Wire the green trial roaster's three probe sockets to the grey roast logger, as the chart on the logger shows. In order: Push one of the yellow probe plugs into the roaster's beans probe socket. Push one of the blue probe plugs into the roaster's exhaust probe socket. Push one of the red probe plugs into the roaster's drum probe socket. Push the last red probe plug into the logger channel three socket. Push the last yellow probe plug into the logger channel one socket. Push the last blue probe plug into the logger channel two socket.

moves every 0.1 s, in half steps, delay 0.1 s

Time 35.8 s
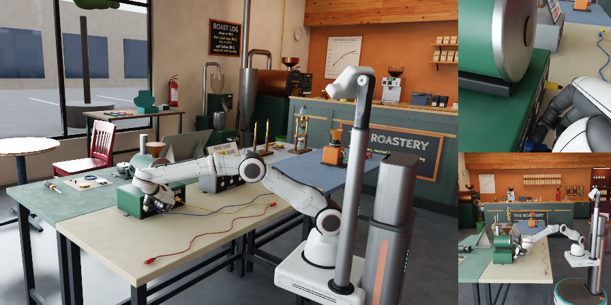C514 R420663631463586536569500572000t521554654i526583657m509564589r486561580l468560572e526594579

Rt507526485i505473483m500500499r499501499
Rt506522488i504477486m500501497r499501497l500501498
R504496499500500500500t505515492i503484491r500501498
R502496499t501505497i500494497m500500501r501500500l501500500
R501496502t499500500i499500500r500499502l501499502
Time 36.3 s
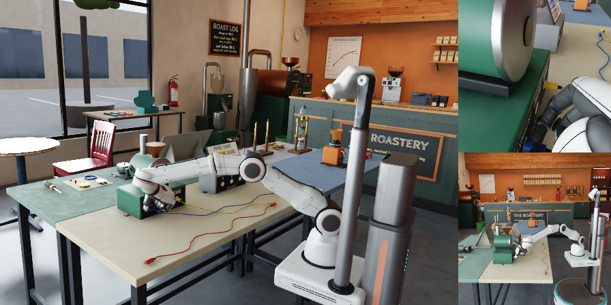C514 R420663631463586535569500572000t522554654i526583657m509565587r486562578l468561571e526594579

R501496502t499499500i499501500
R504496499t500498500i500502500
Rt500497500i500502500
R506494498t501493500i500505499m500499503r500499502l500499502
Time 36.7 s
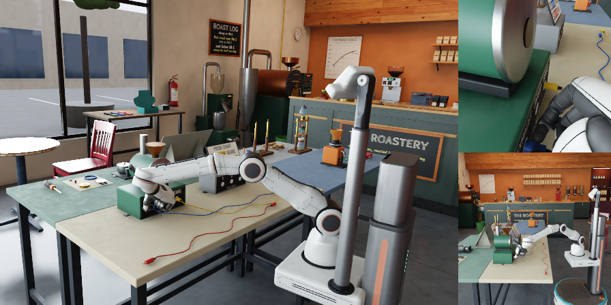C514 R420662631463586535569500573003t521551654i525586658m509565588r486561580l468560572e526593579

R509484495t502490500i499508499m500499508r501496504l500500504
R512472491501498502500i499506499m500499508r500498508l501498505
R515462484500492500500t502495501i499502500m499500509r500499506l502497508
R519460476499484498500m499499507r500500504
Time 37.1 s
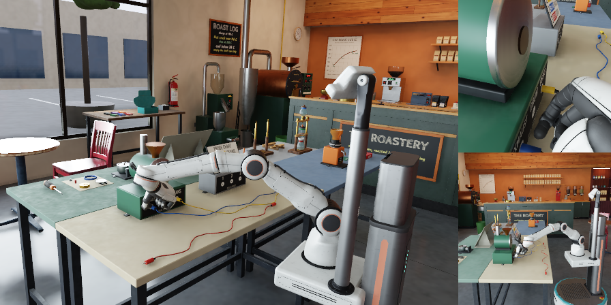C514 R422657629461586535567500574015t523542654i524593656m509563598r486558587l469557579e530588578

R523466464501476496500t501499500m500499506r500500503l501498504
R523474453500468494500m500499504r500500503l500500502
R522484443499464492500r500500503l500500502
R521490441501462491500r500500503
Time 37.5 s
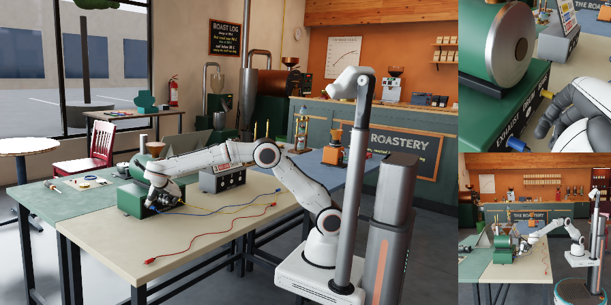C514 R426652619458587526548497588016t524540654i524593657m509562604r486557591l469556584e541576574

R521494439500462494500m500500501r500500503
R520496437498462494500
R521496435499462496500
R521498435497464497500
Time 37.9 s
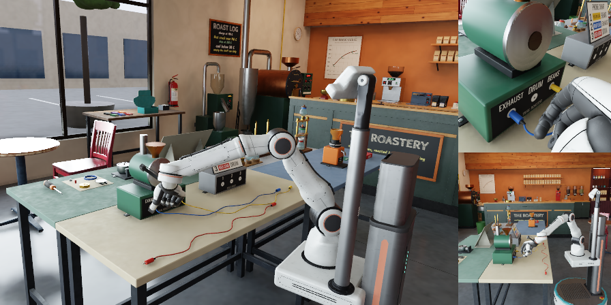C514 R429652604457589514521495598015t524541654i524593657m509562605r486557594l469556584e553566572

R521500435495462498500
R520502433496460499500
R520502433496462499500
R520502431496462501500
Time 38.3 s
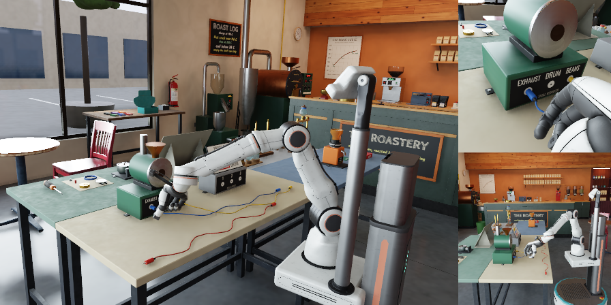C514 R433653591456590501496497600015t524541654i524593657m509562605r486557594l469556584e561561571

R522502430494462502500
R522504430494462502500
R521508429492462503500
R520512427492462503500
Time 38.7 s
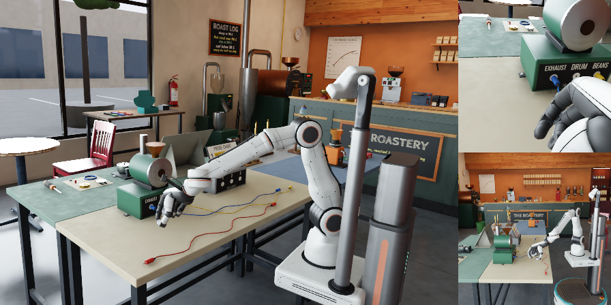C514 R438654572457589484465500594015t524541654i524593657m509562605r486557594l469556584e573556571

R520512427492460503500
R520514425492462503500
R520518425491462503500
R517520430491464505500
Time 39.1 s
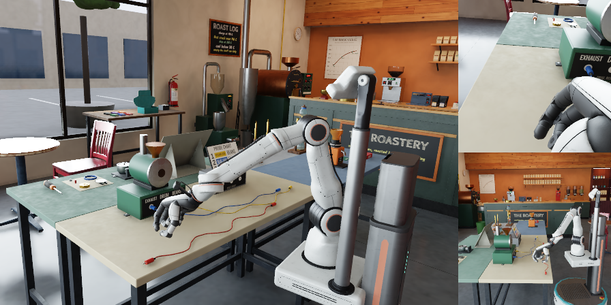C514 R442658555462587468440503580015t524541654i524593657m509562605r486557594l469556584e579555571

R516518439491468505500
R514514446492474503500
R510510462494480502500
R506506475496486501500
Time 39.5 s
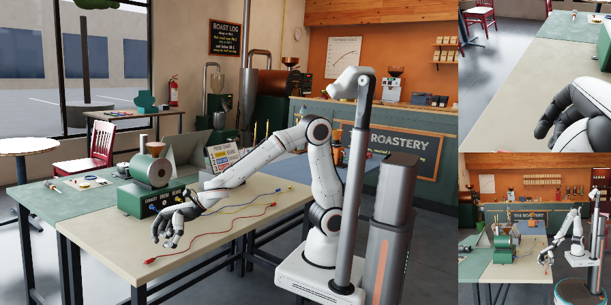C514 R445661543467584458426504567015t524541654i524593657m509562605r486557594l469556584e580554571

R504504488
hold
R503500501498500501500
hold
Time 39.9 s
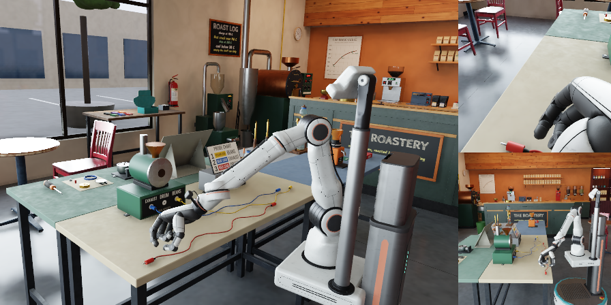C514 R446662540468584456423505564015t524541654i524593657m509562605r486557594l469556584e579554571

R501498502
R498498501t500503501i500497500
R490506497t501505499i501494498m500500499r500500498l501500499
R482514492t500501500i500498500m500500501r499500500l501500500
